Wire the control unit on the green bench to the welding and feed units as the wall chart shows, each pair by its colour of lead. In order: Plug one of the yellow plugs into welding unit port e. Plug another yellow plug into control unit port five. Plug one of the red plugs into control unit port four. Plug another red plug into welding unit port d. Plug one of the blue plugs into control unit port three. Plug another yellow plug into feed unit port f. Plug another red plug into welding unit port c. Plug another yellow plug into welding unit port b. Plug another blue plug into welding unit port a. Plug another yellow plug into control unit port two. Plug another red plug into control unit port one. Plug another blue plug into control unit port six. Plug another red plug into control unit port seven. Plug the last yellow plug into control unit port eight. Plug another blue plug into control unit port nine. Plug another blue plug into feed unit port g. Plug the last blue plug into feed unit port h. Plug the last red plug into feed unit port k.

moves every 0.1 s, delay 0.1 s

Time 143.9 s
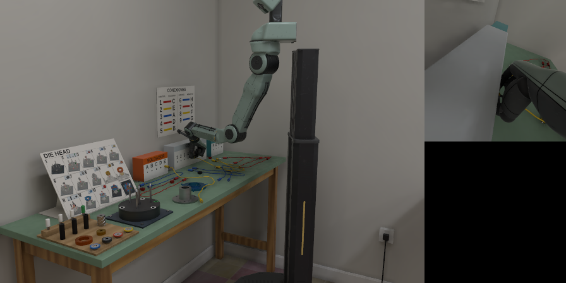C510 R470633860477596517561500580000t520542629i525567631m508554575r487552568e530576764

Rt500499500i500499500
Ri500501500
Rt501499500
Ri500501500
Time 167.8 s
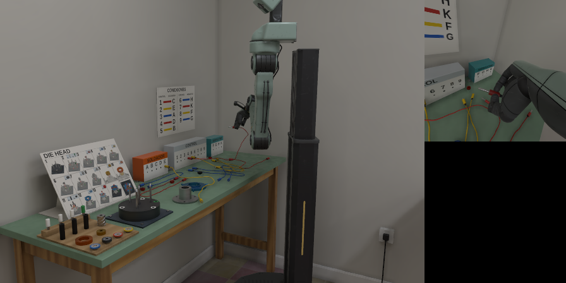C510 R536579865462591516506485599000t523541628i525567631m508554576r487551567e562584759

R496452501503505501500
R496456500502504501500
R497462500501503500500
R498470501
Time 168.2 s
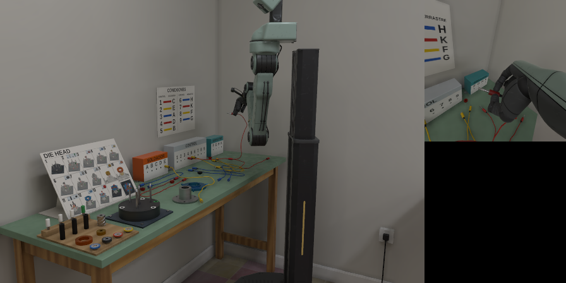C510 R534559866462590522514482597000t523541628i526567631m508554576r487552567e560580770

R498482501
R499493501
R500499500
hold
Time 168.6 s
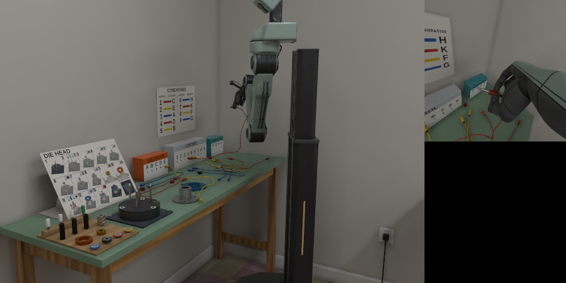C510 R533552866462590522514482597000t523541628i526567631m508554576r487552567e559578774

hold
hold
hold
hold
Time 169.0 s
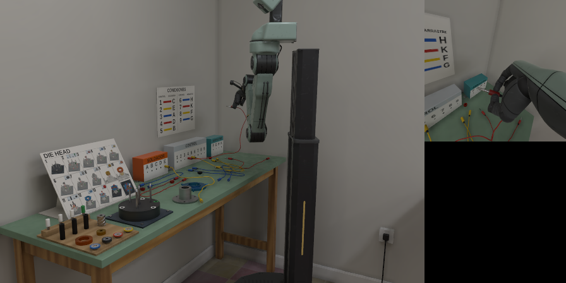C510 R533552866462590522514482597000t523541628i526567631m508554576r487552567e559578774

hold
hold
hold
hold
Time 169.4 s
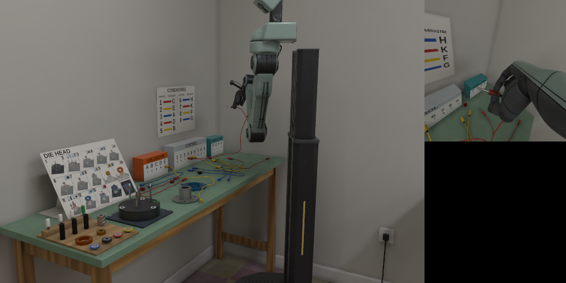C510 R533552866462590522514482597000t523541628i526567631m508554576r487552567e559578774

hold
hold
hold
hold
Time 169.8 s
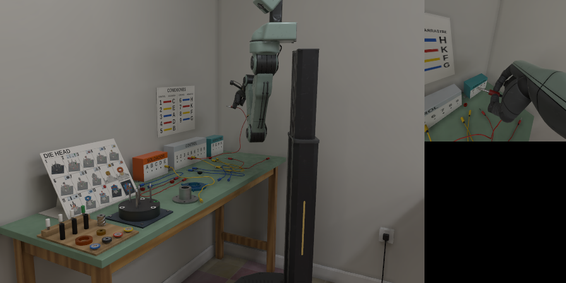C510 R533552866462590522514482597000t523541628i526567631m508554576r487552567e559578774

R491499489499498501500
R481498477499497501500
R473496467498496500500
R468496463497496499500
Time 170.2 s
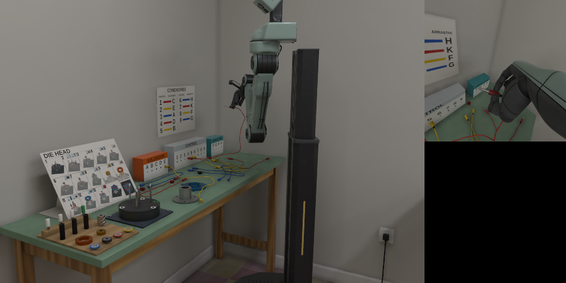C510 R528552859461590520511483598000t523541628i526567631m508554576r487552567e557579771

R472496469499501495500
R479497477501507491500
R484498483502510490500
R486499485503510490500
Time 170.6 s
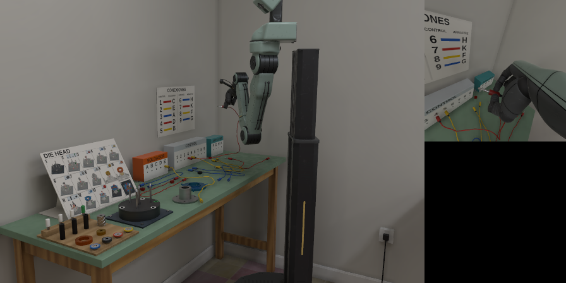C510 R517550847470593522515482597000t523541628i526567631m508554576r487552567e548580767

R487499486504510490500
R488499486506511490500t502508497i501492495
R487499485508512491500
R485499484509512492500
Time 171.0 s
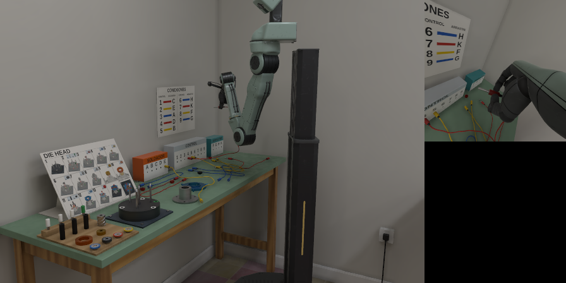C510 R513550841489594533527471592000t523541628i525567630m508554576r487552567e540581759

R483499480510511494500
R480499475510510496500
R476500467508508501500
R472502460506504506500
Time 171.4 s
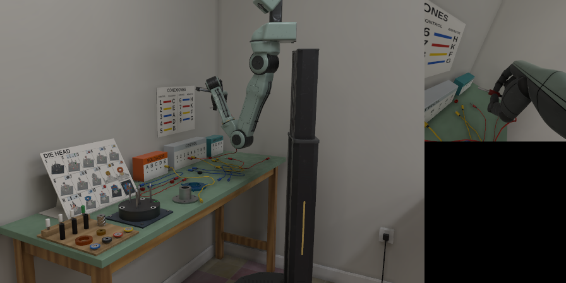C510 R505549832502588547539456581000t523541629i525567630m508554576r487552567e537583749

R471503456505499509500
R472506454505496509500
R475509453504494510500
R476512453503492510500
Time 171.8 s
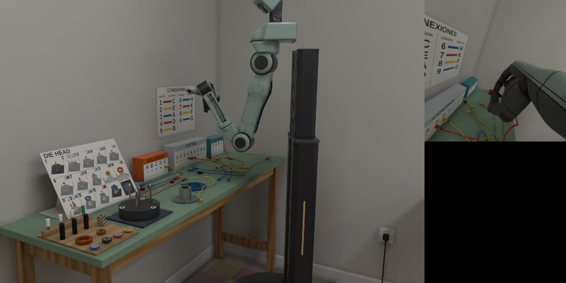C510 R491551812490583555543453577000t523541629i525567630m508554576r487552567e542585738

R478514453503491509500
R479516453503490508500
R480519453504489507500
R481521453506489506500
